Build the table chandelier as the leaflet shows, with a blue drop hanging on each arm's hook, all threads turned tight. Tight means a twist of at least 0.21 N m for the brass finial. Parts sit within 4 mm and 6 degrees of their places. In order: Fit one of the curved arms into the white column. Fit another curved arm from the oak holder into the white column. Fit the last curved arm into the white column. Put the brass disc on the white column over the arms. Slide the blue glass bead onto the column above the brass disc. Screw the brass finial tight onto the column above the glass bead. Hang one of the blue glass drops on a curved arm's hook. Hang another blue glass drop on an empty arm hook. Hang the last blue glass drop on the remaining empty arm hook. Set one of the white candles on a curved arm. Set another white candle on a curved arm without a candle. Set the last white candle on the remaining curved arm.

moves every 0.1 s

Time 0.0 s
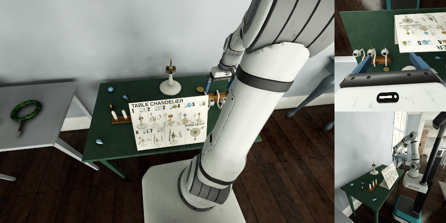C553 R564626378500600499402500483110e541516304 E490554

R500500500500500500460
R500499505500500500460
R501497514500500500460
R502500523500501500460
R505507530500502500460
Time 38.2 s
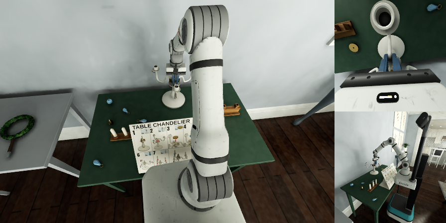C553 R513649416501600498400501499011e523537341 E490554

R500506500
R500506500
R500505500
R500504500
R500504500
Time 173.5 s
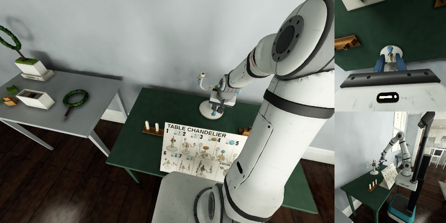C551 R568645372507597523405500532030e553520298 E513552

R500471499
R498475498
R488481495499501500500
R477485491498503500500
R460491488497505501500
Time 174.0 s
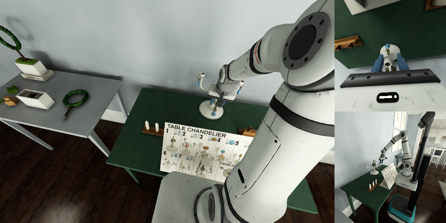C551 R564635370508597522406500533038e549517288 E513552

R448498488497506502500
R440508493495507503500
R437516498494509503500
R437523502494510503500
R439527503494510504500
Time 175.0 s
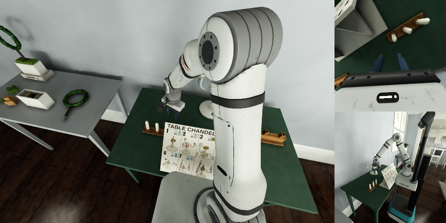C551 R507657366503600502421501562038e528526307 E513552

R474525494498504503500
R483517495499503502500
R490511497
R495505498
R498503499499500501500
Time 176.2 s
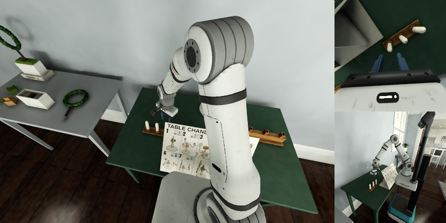C551 R500664364500600500424500564038e522531313 E513552

R501525500
R501529500
R501529500
R500528500
R500524500
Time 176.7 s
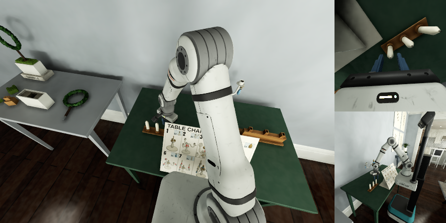C551 R501678364500600500424500564038e519539321 E513552

R500519500
R500513500
R500509500
hold
hold
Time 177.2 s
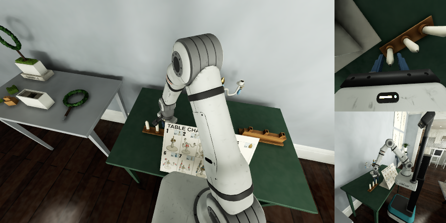C551 R501685364500600500424500564038e517543325 E513552

hold
R500500500501500500477
hold
R500500500500500500500
hold
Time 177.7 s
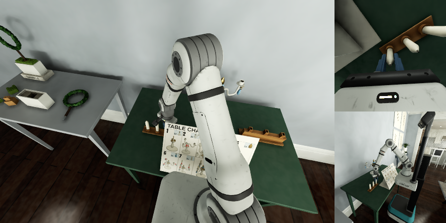C551 R501685364500600500424500564020e517543325 E513552

hold
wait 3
R500491499
R500480499
R502469500
R504462503
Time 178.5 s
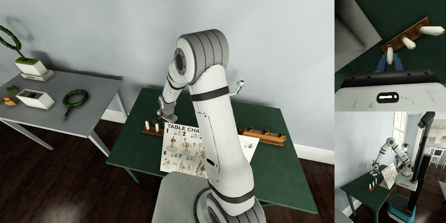C551 R501678364500600500424500564019e519538321 E513552

R513454511500499500500
R522449518500497500500
R532448524500496500500
R537451526500496500500
R541454528500496500500
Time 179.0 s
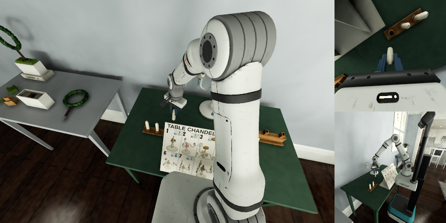C551 R513654373499600500421499561019e531528310 E513552

R544457527500496500500
R546458526500497500500
R548459524500497499500
R550460522500497499500
R552462520500497500500
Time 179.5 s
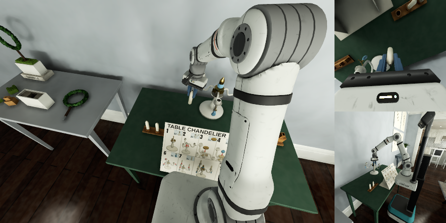C551 R536632386499600500417499556019e542525307 E513552

R553464518500497500500
R555466517
R557469515500498499500
R560472515500497500500
R562477515500496500500
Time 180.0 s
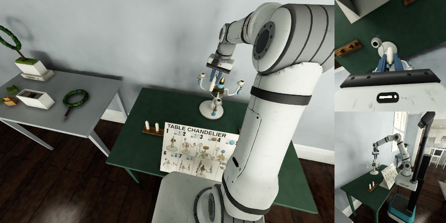C551 R564616395498600500415498552019e553525308 E513552

R562482516500496500500
R562489518500496499500
R563496521500495499500
R561504526500494500500
R557511531500494500500
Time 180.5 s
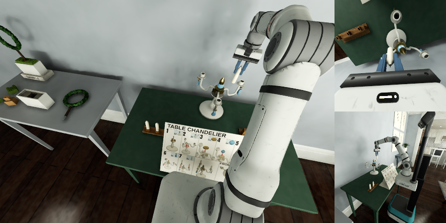C551 R593611403498600500411498545019e567535318 E513552

R549517533500494500500
R541519532500494500500
R531518528500495500500
R523515524500496500500
R514510516
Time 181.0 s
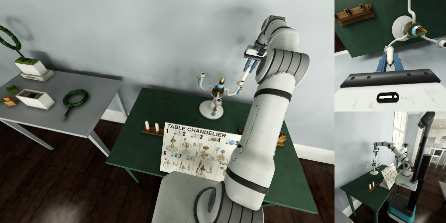C551 R615620419497600499407498536019e579558335 E513552

R508506510
R504502505
R502502503
R501501502500499500500
R501501501
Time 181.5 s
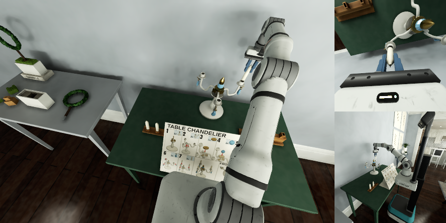C551 R618622423497600499406498535019e581565338 E513552

hold
hold
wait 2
R499501500
R499502500501500500500
R499504500
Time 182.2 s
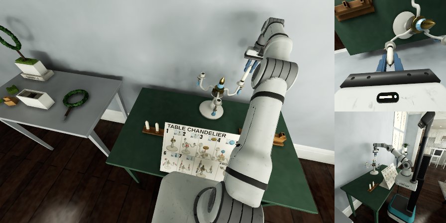C551 R618623423497600499406497534019e581565338 E513552

R500504499
R500505499
R500504500
R499504500
R500504500
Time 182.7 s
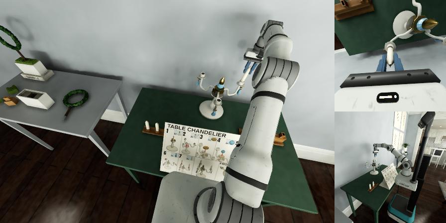C551 R618625423497600500406497534019e581564338 E513552

R500504499
R500505499
R500505500
R500505500
R500505500
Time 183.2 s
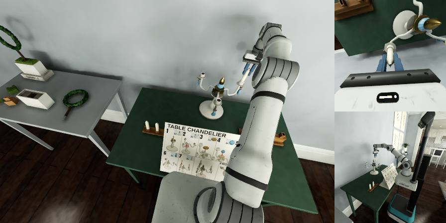C551 R618627423497600499406497534019e581564338 E513552

R500505500500500499500
R500505500
R500504500
hold
R500501500500500500517
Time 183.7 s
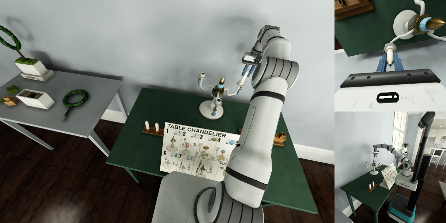C551 R618630423497600499406498534019e581564338 E513552

hold
R500500500
hold
hold
hold
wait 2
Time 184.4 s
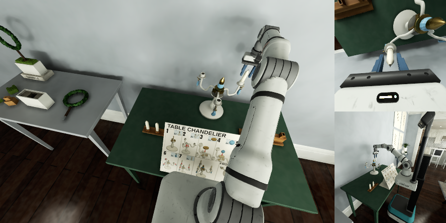C551 R618630423497600499406498534036e581564338 E513552

R500490499
R500480499
R500470500
R499468499500500500503
R498469498
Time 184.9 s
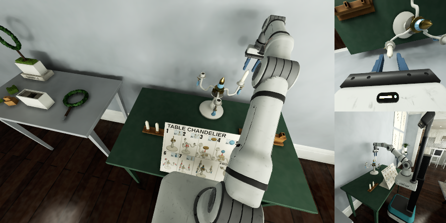C551 R617620423498600499406498534036e581564338 E513552

R493472494500498500500
R481474484500495500500
R468477474500491500500
R454483466500488500500
R447492464500485500500
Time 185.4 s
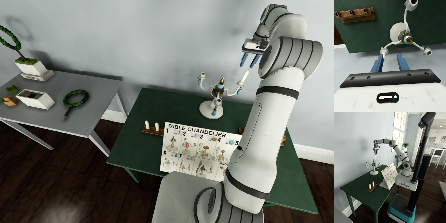C551 R603608412498600500402498522039e573545328 E513552

R442504467500484500500
R440512470500483500500
R440520473500483500500
R440524476500482500500
R441527478499482500500
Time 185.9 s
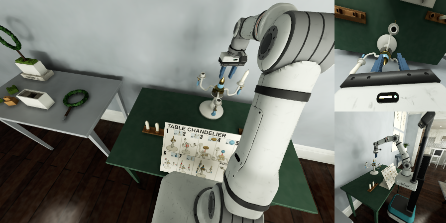C551 R576614399499600500400499494039e557529312 E513552

R441529480499482500500
R442531481500482500500
R442532482500482500500
R442531481500482500500
R442531482500482500500
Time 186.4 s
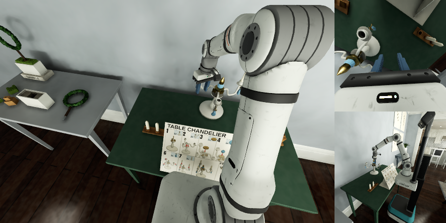C551 R544631388500600499408499460039e546525308 E513552

R442531481501482500500
R442531481500482501500
R442531480500481501500
R442531480500481500500
R442531479501480500500
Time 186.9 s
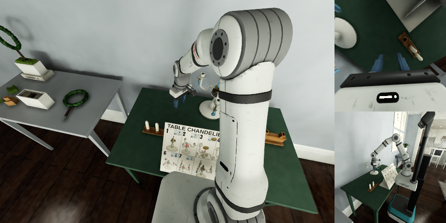C551 R515647378501600499426500433039e533527310 E513552

R442530480500480500500
R446528481500480501500
R451526483500482501500
R460522486501485501500
R468517489501487500500
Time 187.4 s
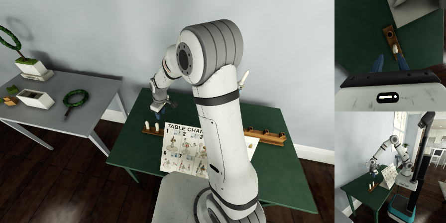C551 R490660370500600501450501413039e519532313 E513552

R478512492500491500500
R486507495500494501500
R493504498
R497502499500499500500
hold
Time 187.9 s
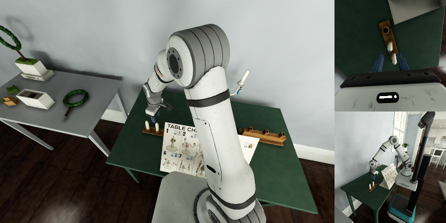C551 R485664368500600501457500410039e515534314 E513552

hold
hold
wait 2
R500507499500499500500
R501516499
R502525500
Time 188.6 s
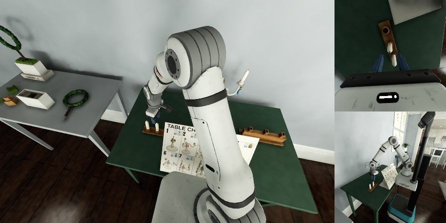C551 R485668368500600500458501409039e514536315 E513552

R502529500499500501500
R501530500
R500528500500500500500
R500523500
R500519500
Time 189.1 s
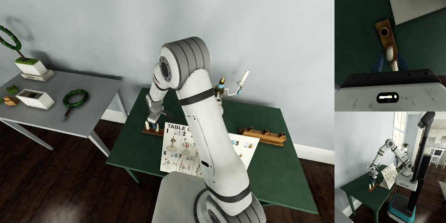C551 R486681368500600500458500409039e510544322 E513552

R500513500
R500509500
R500504500
hold
hold
R500500499500500500476
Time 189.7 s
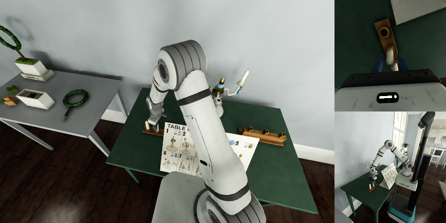C551 R486685368500600500458500409039e509546325 E513552

hold
hold
hold
hold
hold
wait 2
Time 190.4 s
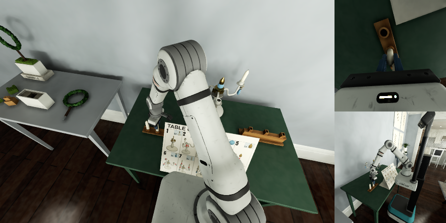C551 R486685368500600500458500409019e509546325 E513552

R500491500
R500480500
R502468500
R506462500500502500500
R518454503500506500500
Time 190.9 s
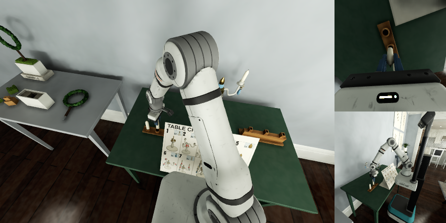C551 R487672368500600500456500410019e513540319 E513552

R530449505500510500500
R542449506500515500500
R548452507500519500500
R552457509500523500500
R555460509500525500500
